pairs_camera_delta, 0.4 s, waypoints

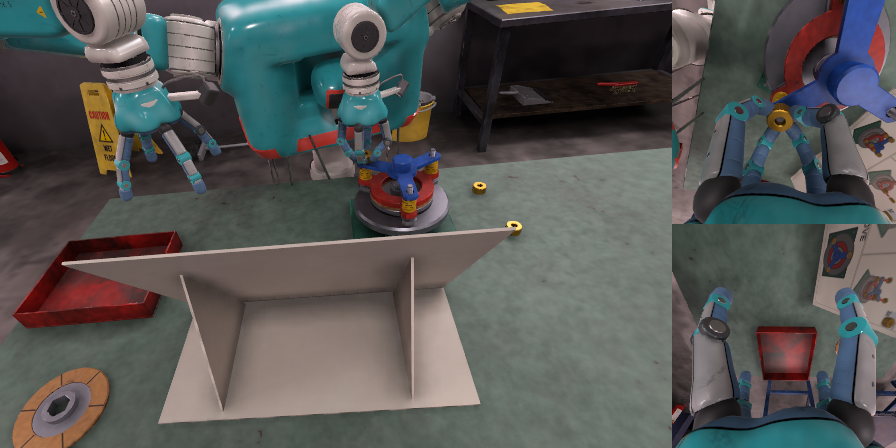R -242 -81 541, 8 75 65, -67 53 -52, 126, tips 0 -73 123, 72 0 123, 0 72 123, -72 0 123. L 53 -127 682, 9 75 65, 97 9 -23, 18, tips 0 16 122, 23 0 122, 0 -15 122, -10 0 122. Base. Camera 490, -9 -76 -64

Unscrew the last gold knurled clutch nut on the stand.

R: position x=+0 y=+0 z=+0 | L: position x=+4 y=-1 z=+1 rotation rx=+1.3 ry=+12.9 rz=+10.8 grip=+7 thumb thumb_x=+0 thumb_y=+4 thumb_z=+0 index index_x=+4 index_y=+0 index_z=+1 middle middle_x=+0 middle_y=-4 middle_z=+0 ring ring_x=-4 ring_y=+0 ring_z=+1 | base forward=+0 left=+0 turn_left=+0.0
